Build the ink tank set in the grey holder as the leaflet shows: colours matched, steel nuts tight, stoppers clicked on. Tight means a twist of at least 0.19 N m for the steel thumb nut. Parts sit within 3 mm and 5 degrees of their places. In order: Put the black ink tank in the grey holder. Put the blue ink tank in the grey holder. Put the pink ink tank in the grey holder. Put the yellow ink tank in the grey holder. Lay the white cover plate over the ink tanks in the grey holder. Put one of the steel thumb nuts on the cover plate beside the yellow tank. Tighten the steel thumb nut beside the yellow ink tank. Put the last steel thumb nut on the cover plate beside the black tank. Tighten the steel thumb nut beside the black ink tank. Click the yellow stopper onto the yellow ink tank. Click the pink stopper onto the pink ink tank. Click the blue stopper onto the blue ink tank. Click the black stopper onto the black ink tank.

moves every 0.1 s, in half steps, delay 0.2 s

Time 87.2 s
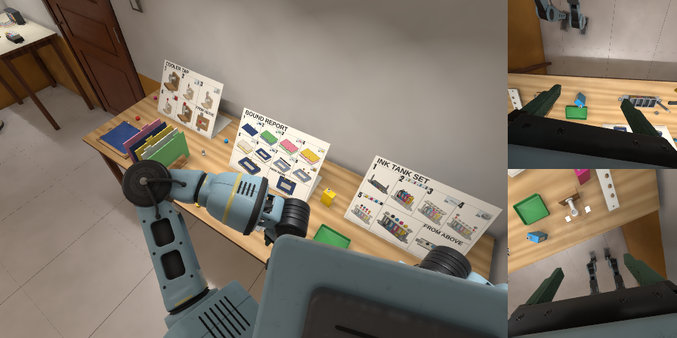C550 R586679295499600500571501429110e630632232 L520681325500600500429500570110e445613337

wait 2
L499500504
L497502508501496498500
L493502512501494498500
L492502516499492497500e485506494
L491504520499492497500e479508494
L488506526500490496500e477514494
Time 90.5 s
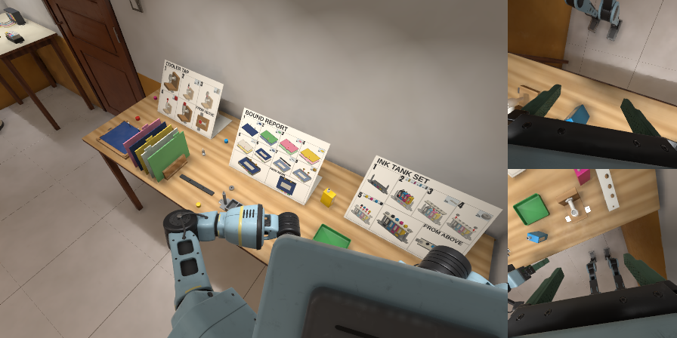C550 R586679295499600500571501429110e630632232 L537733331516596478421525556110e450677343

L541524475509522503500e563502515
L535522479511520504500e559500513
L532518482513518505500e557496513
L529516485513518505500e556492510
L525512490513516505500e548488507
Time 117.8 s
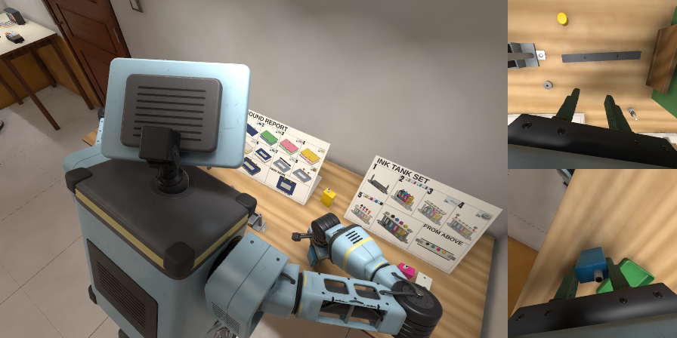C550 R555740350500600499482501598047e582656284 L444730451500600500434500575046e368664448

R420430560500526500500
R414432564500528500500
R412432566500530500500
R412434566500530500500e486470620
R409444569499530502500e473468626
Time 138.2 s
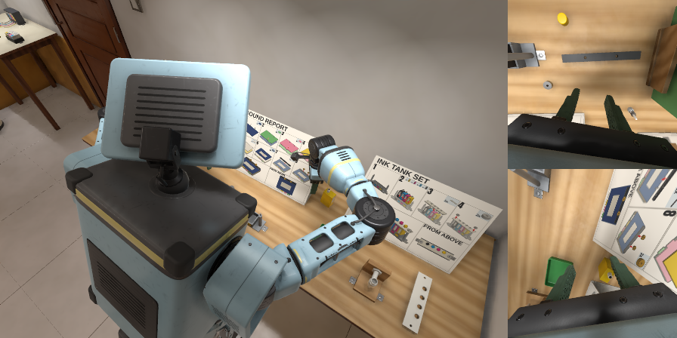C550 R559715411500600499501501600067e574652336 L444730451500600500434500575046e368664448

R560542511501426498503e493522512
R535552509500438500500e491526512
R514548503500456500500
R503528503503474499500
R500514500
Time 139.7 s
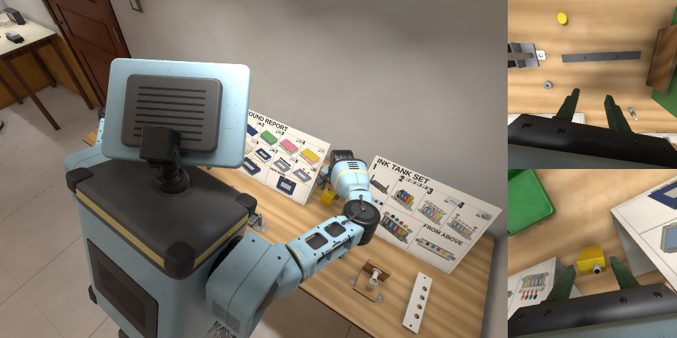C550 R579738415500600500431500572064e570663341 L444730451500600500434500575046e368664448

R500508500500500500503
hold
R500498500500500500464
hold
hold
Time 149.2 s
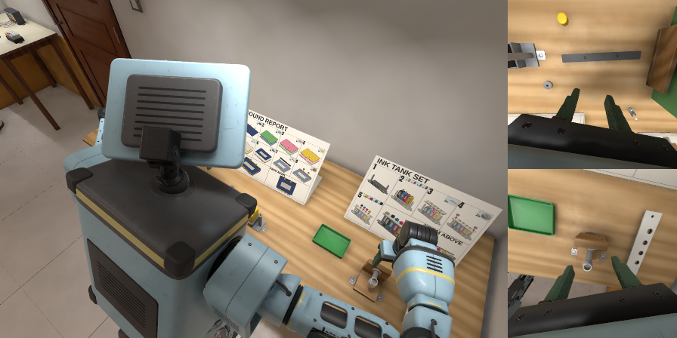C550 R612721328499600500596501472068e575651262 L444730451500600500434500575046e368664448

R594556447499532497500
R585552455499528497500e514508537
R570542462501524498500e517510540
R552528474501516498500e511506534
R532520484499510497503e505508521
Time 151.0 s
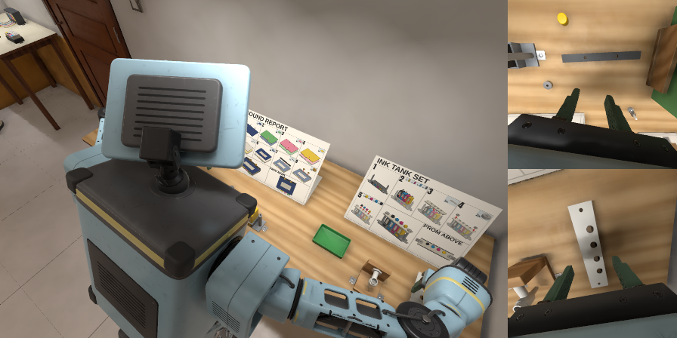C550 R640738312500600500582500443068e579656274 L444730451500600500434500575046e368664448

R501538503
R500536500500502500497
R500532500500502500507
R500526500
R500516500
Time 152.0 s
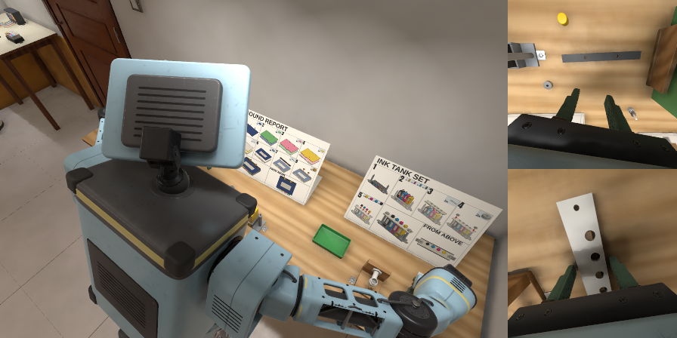C550 R641753313500600500581500442062e580662281 L444730451500600500434500575046e368664448

hold
hold
hold
R500478500
R495452502499496502500
R472428511500488513500
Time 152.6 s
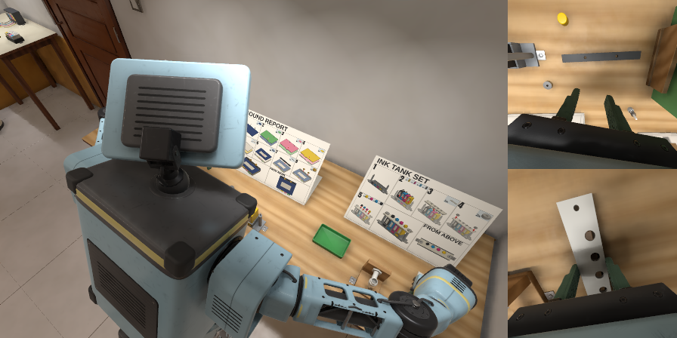C550 R641751313500600500581500442047e580661280 L444730451500600500434500575046e368664448

R447418523499478521500
R424416532498464523500e494466470
R409422539496454522500e491470471
R399436542496446518500e492478476
R396448545496442511500
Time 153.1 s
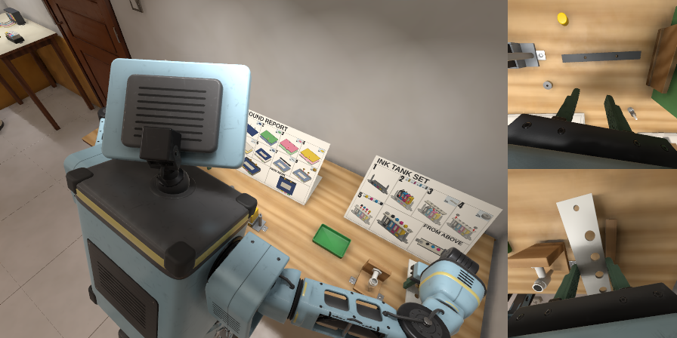C550 R626730319486599496593512464047e579653271 L444730451500600500434500575046e368664448

R393462548498440506500
R390472551499440504500
R387480552501442503500
R389486553502444501500
R387494552503448499500
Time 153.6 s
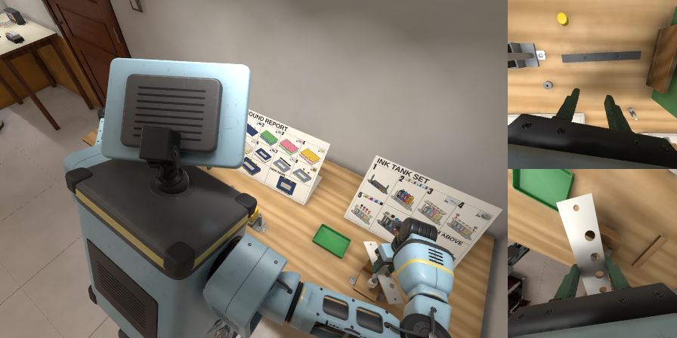C550 R600721330486598487598515512047e577651268 L444730451500600500434500575046e368664448

R386496554503452499500e512498530
R385498551504456500500e515494542
R388500550504462500500e516496555
R386502550504466500500e517502564
R385502547504468500500e516502578
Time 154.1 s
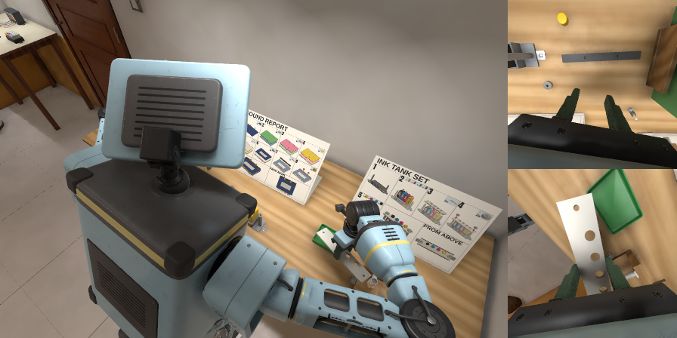C550 R567719345496599485582512556047e581651278 L444730451500600500434500575046e368664448

R383502544504472500500e513500592
R383500544503478499500e508506605
R384500543504482500500e502506611
R381500539504484500500
R381498535504486500500
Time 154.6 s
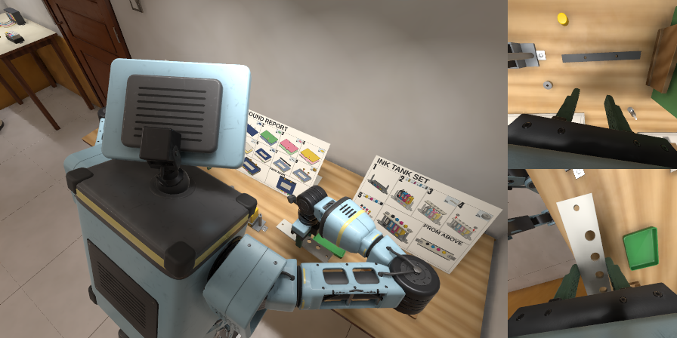C550 R539720355500599488567509573047e583651297 L444730451500600500434500575046e368664448

R381494535504488500500
R380494530506492500500
R378494530506494502500e442508628
R379490528506496502500e431504624
R380488524508496503500e422506614
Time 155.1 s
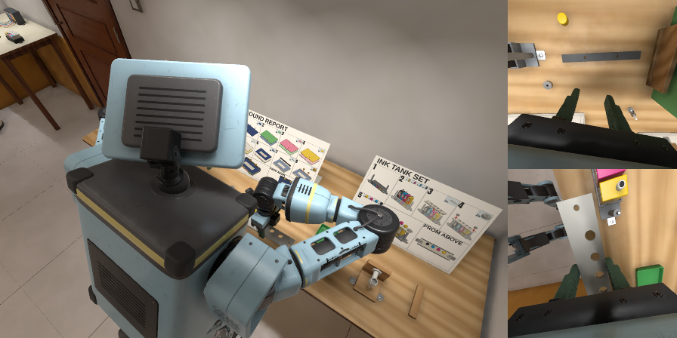C550 R506719364502600493559505580047e576654332 L444730451500600500434500575046e368664448

R391488519508498503500e422508597
R405488516508500503500e425504577
R429490512506500502500
R453494506506498502500
R478498502
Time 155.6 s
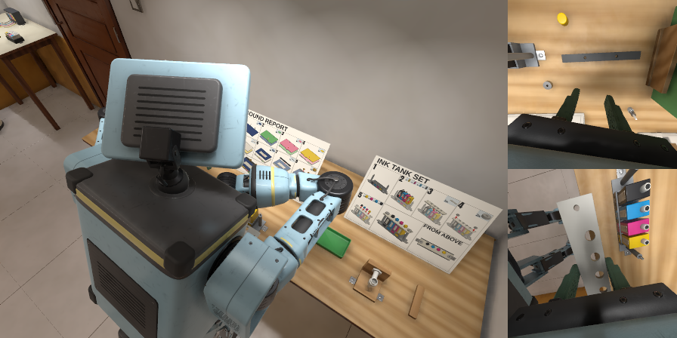C550 R477716369501600499558501582047e555656360 L444730451500600500434500575046e368664448

hold
hold
R502500501
hold
hold
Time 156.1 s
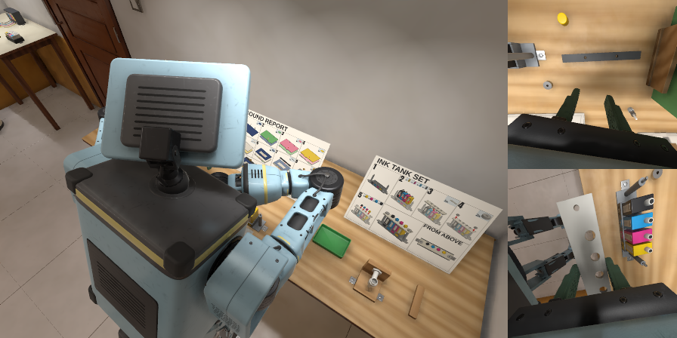C550 R473715369500600500557500582047e550656365 L444730451500600500434500575046e368664448

R509504521
R518510543
R529516566499502502500
R536520581
R541524592
R540524589500500500500
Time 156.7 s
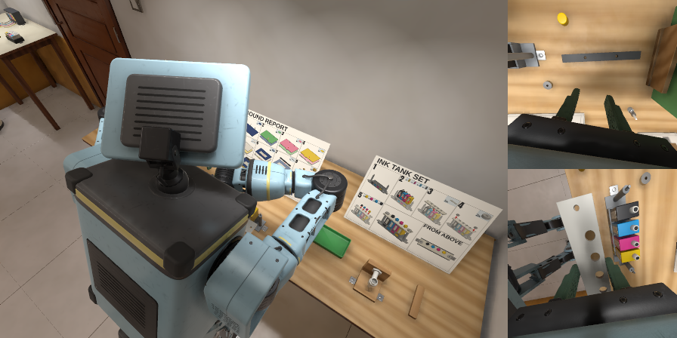C550 R477718380499600500558501582047e552657363 L444730451500600500434500575046e368664448

R533526574
R523528553
R513530528
R504530512
R501520503e499504502
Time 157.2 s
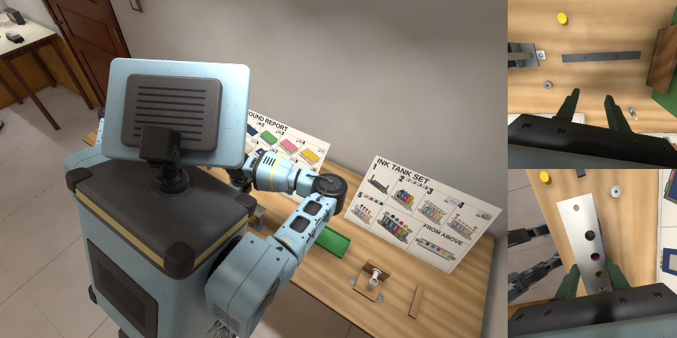C550 R486725399499600499558501582047e553660362 L444730451500600500434500575046e368664448

R500506500
hold
hold
hold
hold
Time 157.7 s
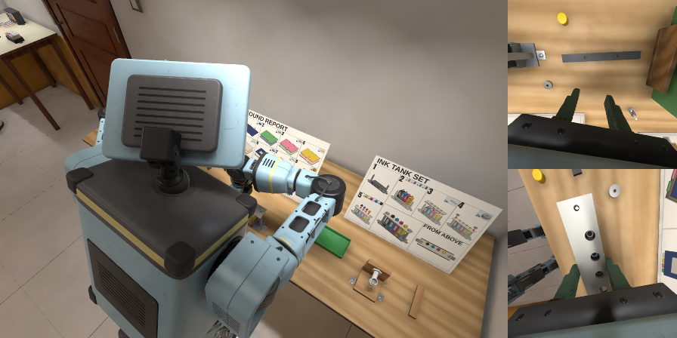C550 R486728400499600500558501582047e552661362 L444730451500600500434500575046e368664448

R498504499
R498508499
R498512499
R497512501
R498512499
R500510500
R500510500
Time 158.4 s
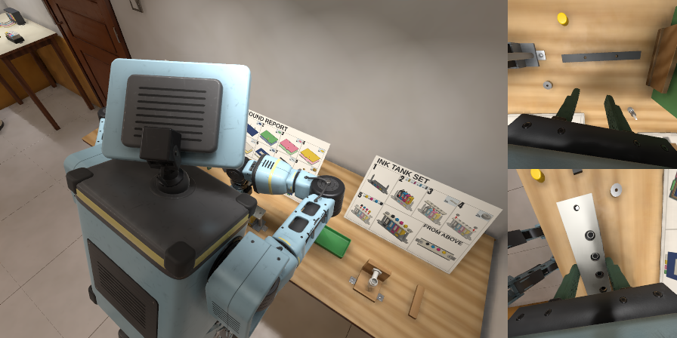C550 R485731400499600500558501582047e552663362 L444730451500600500434500575046e368664448

R500512500
R500512500
R500512500
R500510500
R500500500
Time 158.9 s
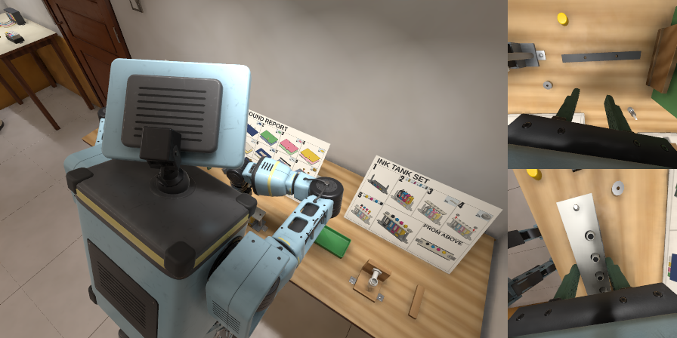C550 R485734400499600500558501582047e552664362 L444730451500600500434500575046e368664448

hold
hold
hold
hold
hold
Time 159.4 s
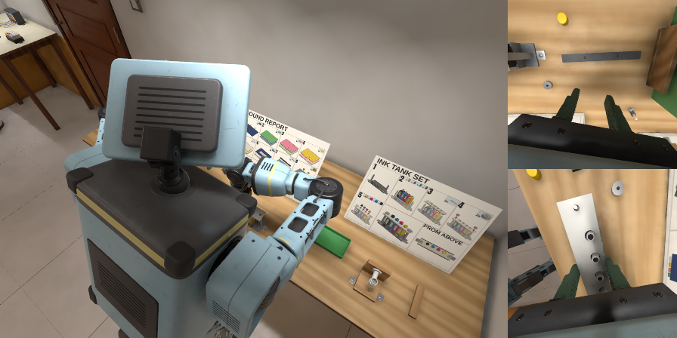C550 R485734400499600500558501582047e552664362 L444730451500600500434500575046e368664448

R500500500498500499514
R500500500498500499513
R500500500500500500500
hold
R502488501 L511504493500504500500
R502466501 L530514481500508500500
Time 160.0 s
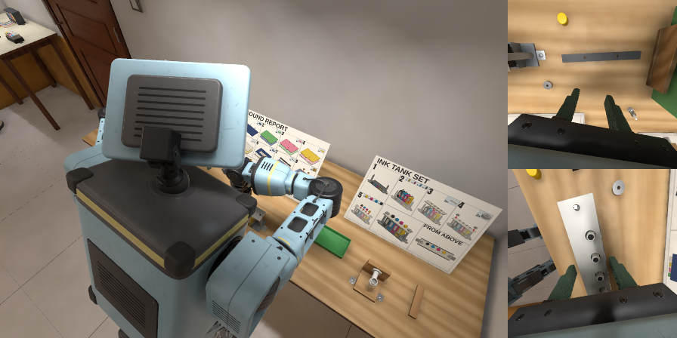C550 R485734400499600499558501582060e551664362 L444730451500600500434500575046e368664448

R520446499 L557526468500516500500
R551438495 L579534454500522500500
R580436496500500500505 L590538448500526500500
R596436495 L590538446500526500500e598530506
R603436493 L576532456501522498500e583522501
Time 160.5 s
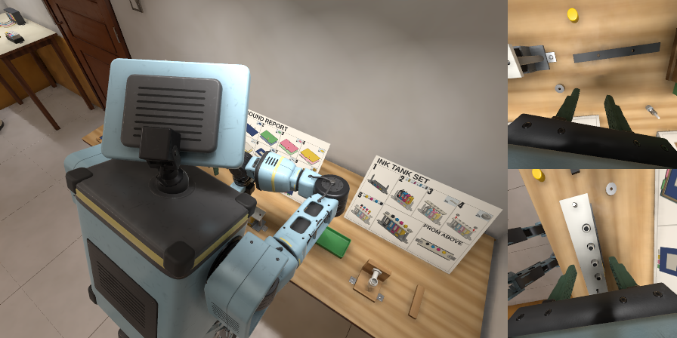C550 R490724400499600499558501582060e556659360 L455735445500600500443500582046e379669451

R603434491 L553522471501514498500
R603434493 L530514483500508500500
R603436493e536462437 L512506492500504500500
R605436494e531464439
R605436494e526468441
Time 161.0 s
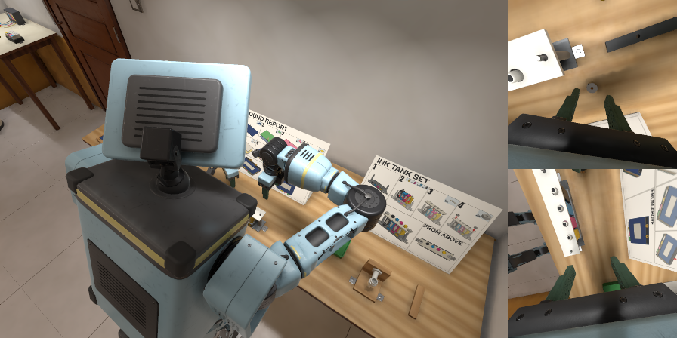C550 R517706398499600500557501582065e571649342 L473743435500600500458500591046e398675451

R596442493
R587444496
R570458496
R550470497
R529484498
